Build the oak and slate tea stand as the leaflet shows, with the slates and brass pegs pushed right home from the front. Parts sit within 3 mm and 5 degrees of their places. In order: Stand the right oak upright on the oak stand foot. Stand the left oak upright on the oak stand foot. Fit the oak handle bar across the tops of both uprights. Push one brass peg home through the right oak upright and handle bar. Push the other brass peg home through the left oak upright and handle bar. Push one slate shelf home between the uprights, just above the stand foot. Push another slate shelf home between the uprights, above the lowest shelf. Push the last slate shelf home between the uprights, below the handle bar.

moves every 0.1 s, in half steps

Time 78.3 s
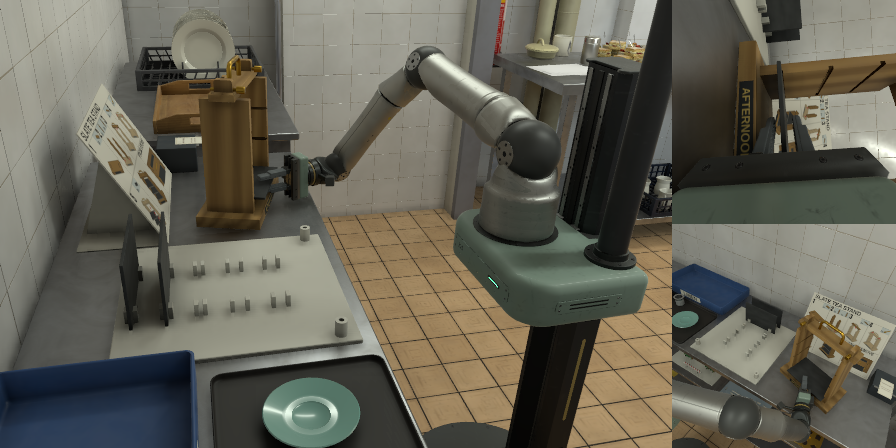C526 R456646593418500443500400500024e555574604

R515500509
R527498516
R536498520501500498500
R543496514504500493500
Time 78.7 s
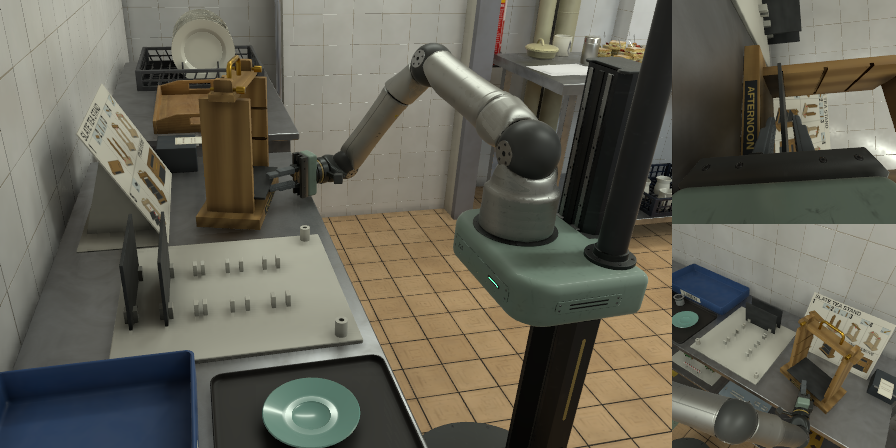C526 R463646597418502443499400499024e558573605

R544490501505498488508
R537484476509498479500
R527478452511500472500
R513472429511500470500
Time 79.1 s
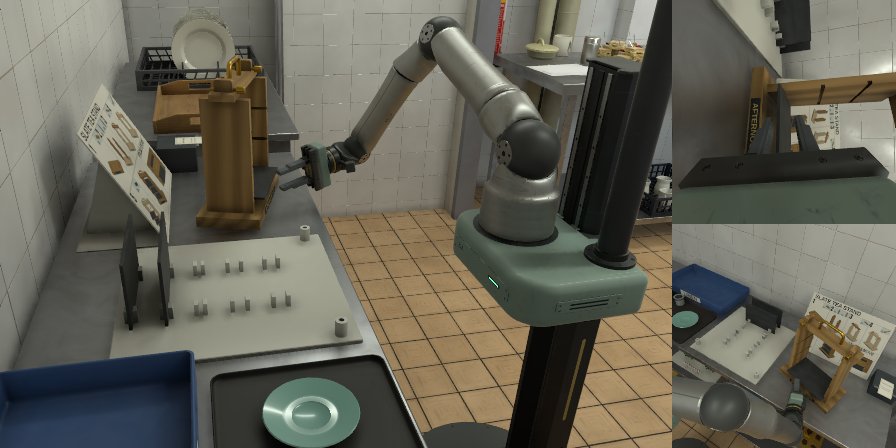C526 R469642591419516444485401493032e562558601

R503468417510500466500
R493466409510500465500
R486466406510500466500
R479468408508500467500
